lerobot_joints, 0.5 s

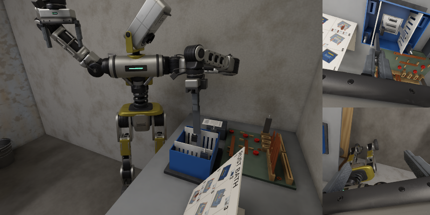R joints -9 138 49 92 -37 112 -141, 313 -255 564, 0 0 -100, 0 -100 0, 110. L joints 94 57 -75 110 -88 106 115, 423 260 319, 10 7 -99, -88 47 -5, 7. Torso joints 471. Base. Camera 1070 90 601, -92 4 -39, 5 100 -2
{"right_j1.pos": -9.4, "right_j2.pos": 138.2, "right_j3.pos": 49.1, "right_j4.pos": 91.5, "right_j5.pos": -36.7, "right_j6.pos": 111.7, "right_j7.pos": -141.2, "right_grip.pos": 100, "left_j1.pos": 94.2, "left_j2.pos": 56.6, "left_j3.pos": -75.4, "left_j4.pos": 110.2, "left_j5.pos": -88.5, "left_j6.pos": 106.2, "left_j7.pos": 115.0, "left_grip.pos": 7, "t1.pos": 471.2, "forward.pos": 0.0, "left.pos": 0.0, "turn_left.pos": 0.0}

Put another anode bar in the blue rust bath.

{"right_j1.pos": -9.3, "right_j2.pos": 138.1, "right_j3.pos": 49.1, "right_j4.pos": 91.9, "right_j5.pos": -36.7, "right_j6.pos": 111.5, "right_j7.pos": -141.1, "right_grip.pos": 100, "left_j1.pos": 97.4, "left_j2.pos": 40.9, "left_j3.pos": -89.7, "left_j4.pos": 103.3, "left_j5.pos": -86.2, "left_j6.pos": 98.9, "left_j7.pos": 123.4, "left_grip.pos": 0, "t1.pos": 472.4, "forward.pos": 0.0, "left.pos": 0.0, "turn_left.pos": 0.0}
